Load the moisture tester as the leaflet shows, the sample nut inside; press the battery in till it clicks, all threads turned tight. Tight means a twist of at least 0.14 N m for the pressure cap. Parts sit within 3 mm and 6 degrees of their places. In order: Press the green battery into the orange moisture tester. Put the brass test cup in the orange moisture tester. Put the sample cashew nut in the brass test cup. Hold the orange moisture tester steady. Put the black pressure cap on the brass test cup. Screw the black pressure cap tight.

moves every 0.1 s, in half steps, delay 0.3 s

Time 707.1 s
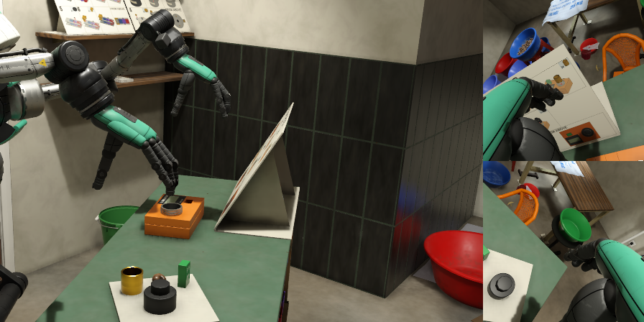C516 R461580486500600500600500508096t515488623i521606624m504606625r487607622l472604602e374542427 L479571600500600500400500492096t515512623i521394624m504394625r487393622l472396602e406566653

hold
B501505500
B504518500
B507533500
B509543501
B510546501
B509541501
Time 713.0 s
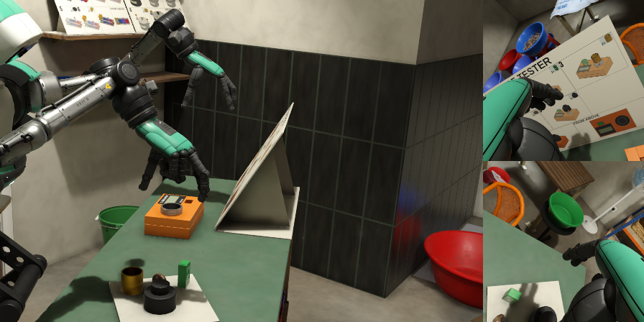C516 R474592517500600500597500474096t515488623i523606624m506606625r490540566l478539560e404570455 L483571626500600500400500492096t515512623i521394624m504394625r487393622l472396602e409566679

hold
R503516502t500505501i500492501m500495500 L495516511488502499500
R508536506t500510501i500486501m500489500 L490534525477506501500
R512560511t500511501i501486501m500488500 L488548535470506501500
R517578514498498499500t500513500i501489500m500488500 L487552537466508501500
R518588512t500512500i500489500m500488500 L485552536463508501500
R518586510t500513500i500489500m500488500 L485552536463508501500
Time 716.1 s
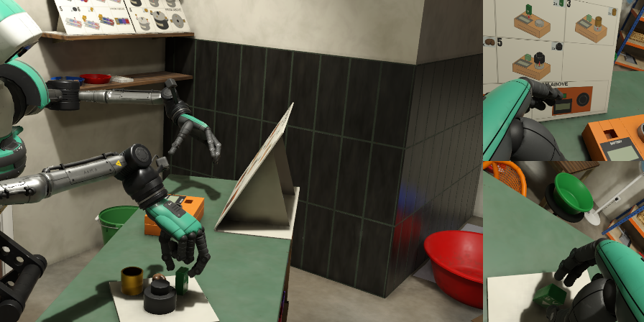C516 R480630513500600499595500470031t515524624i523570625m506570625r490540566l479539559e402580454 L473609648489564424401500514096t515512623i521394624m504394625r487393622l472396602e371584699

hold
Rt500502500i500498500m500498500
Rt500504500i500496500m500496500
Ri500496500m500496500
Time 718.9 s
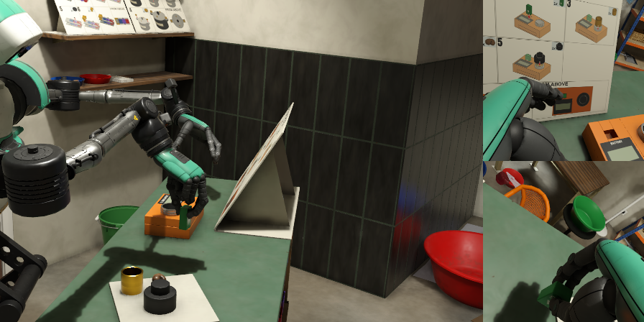C516 R478613551500600499597500476011t515533624i523559625m505559625r490541557l479541552e427577477 L473610648489564424401500514096t515512623i521394624m504394625r487393622l472396602e371585699

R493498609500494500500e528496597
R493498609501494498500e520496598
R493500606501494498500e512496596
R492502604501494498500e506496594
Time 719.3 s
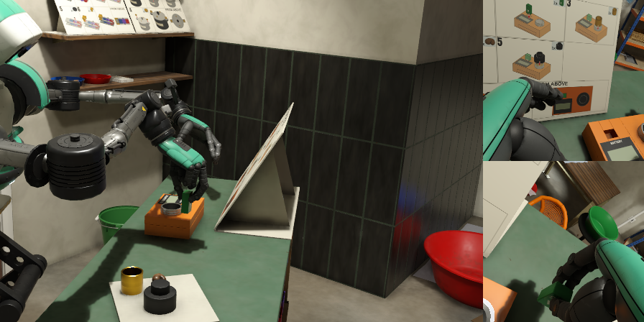C516 R476613576500600499598500480011t515533624i523559625m505559625r490542556l478542551e437577497 L473610648489564424401500514096t515512623i521394624m504394625r487393622l472396602e371585699

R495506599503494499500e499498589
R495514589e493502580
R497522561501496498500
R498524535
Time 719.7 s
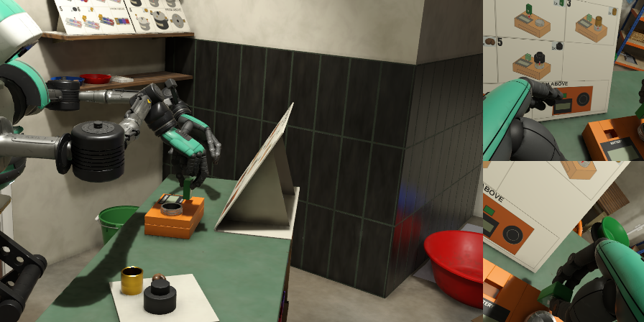C516 R475614599500600499599500484011t515533624i523559625m505559625r490542556l478542551e440575519 L473610648489564424401500514096t515512623i521394624m504394625r487393622l472396602e371585699

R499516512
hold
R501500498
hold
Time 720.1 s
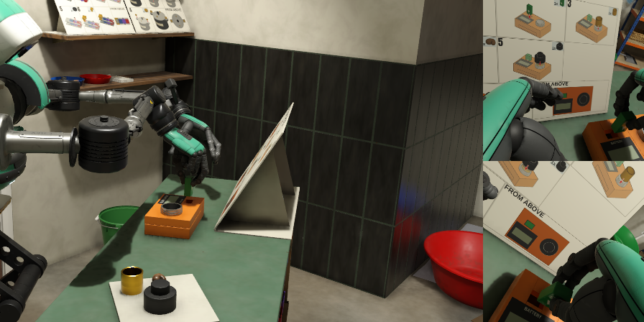C516 R474618614500600499599500487011t515533624i523559625m505559625r490542556l478542551e438577532 L473610648489564424401500514096t515512623i521394624m504394625r487393622l472396602e371585699

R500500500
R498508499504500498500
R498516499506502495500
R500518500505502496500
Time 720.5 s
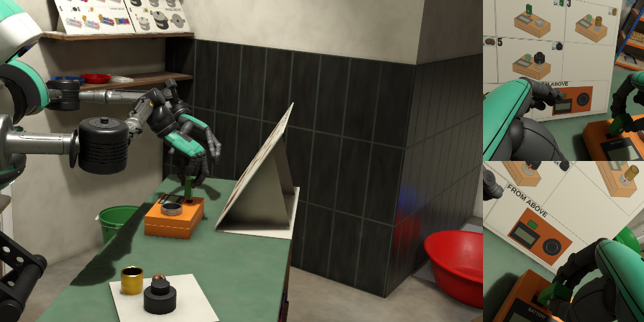C516 R474619614500600500599500487011t515533624i523559625m505559625r490542556l478542551e438577532 L473610648489564424401500514096t515512623i521394624m504394625r487393622l472396602e371585699

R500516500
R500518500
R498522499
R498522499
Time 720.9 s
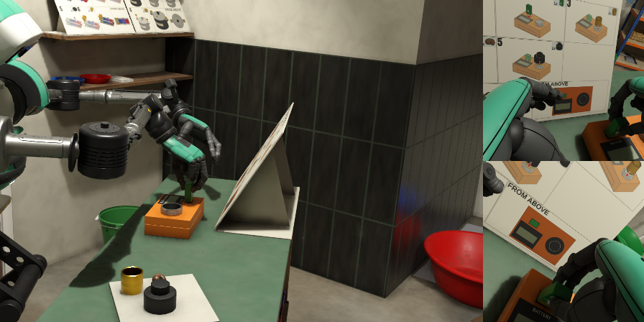C516 R474622614503600503599498486011t515533624i523559625m505559625r490542556l478542551e438579531 L473610648489564424401500514096t515512623i521394624m504394625r487393622l472396602e371585699

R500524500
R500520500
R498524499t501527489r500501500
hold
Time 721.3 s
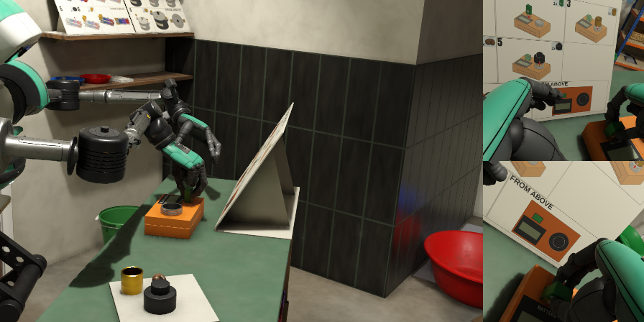C516 R474626614503600504599497486011t515533624i523559625m505559625r490542556l478542551e438581530 L473609648489564424401500514096t515512623i521394624m504394625r487393622l472396602e371585699

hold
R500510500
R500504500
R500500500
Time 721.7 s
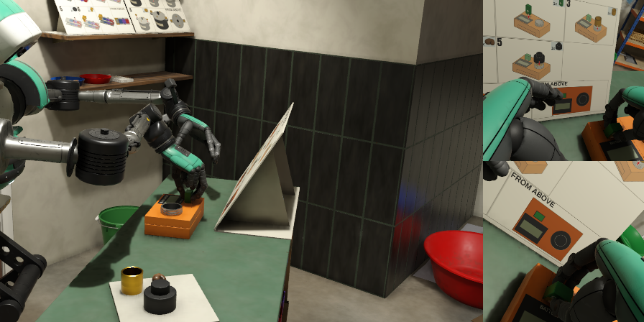C516 R474627614503600504599497486011t514533623i523559625m505559624r490543556l478542551e438582530 L473609648489564424401500514096t515512623i521394624m504394625r487393622l472396602e371585699

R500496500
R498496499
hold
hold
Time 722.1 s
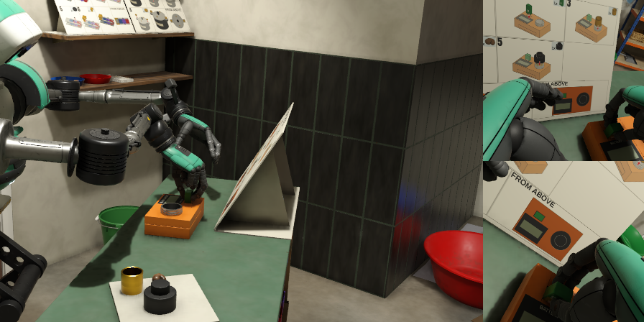C516 R474627614503600503599498486011t514533624i523559625m505559625r490543556l478542551e438582530 L473610648489564424401500514096t515512623i521394624m504394625r487393622l472396602e371585699

Rt501514495i499492497m500493497
Rt499500500i500499500m500499500
R500496500t500499500i500501500m500501500
R498492499t500499500i500502500m500502500
R497480493500502500500t500499500i500502500
R497470483500506500500t500498500i500502500m500502500e504480491
R493468457500514500500t500492500i500508500m500508500r500499502l500499501
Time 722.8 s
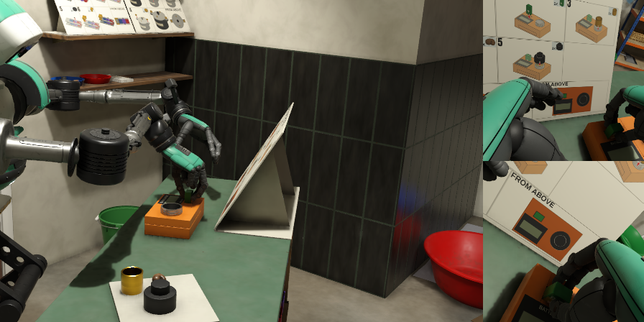C516 R474627614503600503599498486014t514531624i523560625m505560625r490543556l478542551e438582530 L473609648489564424401500514096t515512623i521394624m504394625r487393622l472396602e371585699

R486472428500524500500t501487500i500514500m501514500r500498506l501497503
R484480409499532502500t501484500i501517500m501518500r500499505l501498505e506470438
R481490400499534502500r500499503e502446436
R481496397499536502500r500500502l500500502e497440430
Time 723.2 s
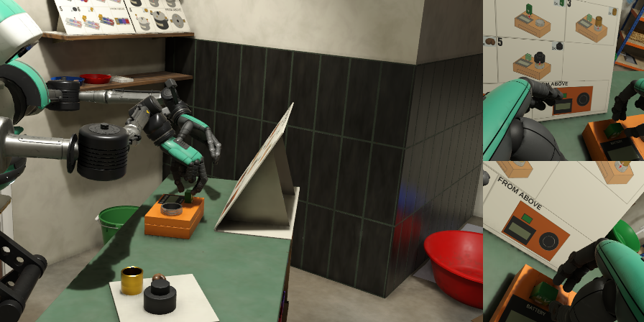C516 R473621610503600503598498481021t514528624i523564625m505564625r490543557l478541552e439579527 L473610648489564424401500514096t515512623i521394624m504394625r487393622l472396602e371585699

R482498395498536503500i500502500r500500502l500500502e491436436
R482500395498536503500i500501500r500500502e485438437
R482500395499536504500r500500502l500500502e478436436
R482500395499536504500r500500502l500500502e473438440
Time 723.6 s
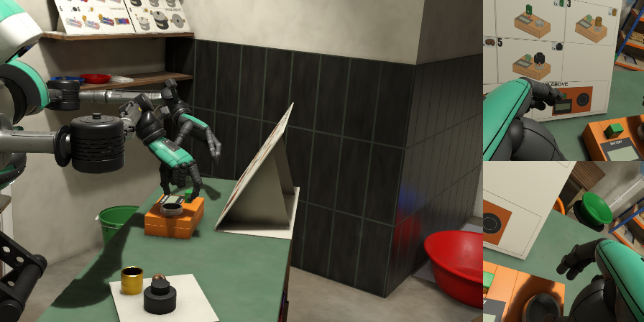C516 R470619589504600503590498457053t515513624i524581625m506581625r490541562l479539556e439570513 L473609648489564424401500514096t515512623i521394624m504394625r487393622l472396602e371584699

R481498397498538503500e471444444
R481500397498538503500r500499501e467462441
R481498397498536503500r500499501e464468439
R480502394498536503500e464482436 Le499496502
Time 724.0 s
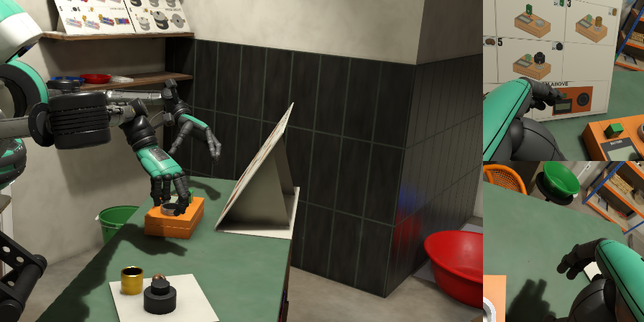C516 R466619566503600502576499435055t515512624i524581625m506582625r490541565l478539559e435557498 L473610648489564424401500514096t515512623i521394624m504394625r487393622l472396602e371585699

R483498397498536503500e461496432
R482500398499536502500e460508434
R480504402499536502500e458512435
R484504407499532502500
